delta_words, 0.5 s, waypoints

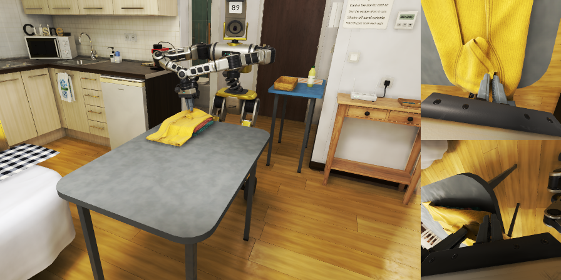R -112 489 1585, -5 87 -50, 40 47 79, 4. L -112 465 1484, 19 98 -9, -71 20 67, 8. Base. Camera 545, 1 41 91, 100 -2 0

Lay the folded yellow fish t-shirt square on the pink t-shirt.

R right 0 open 2 L left 3 up 6 away 3 tipaway 0 open 22
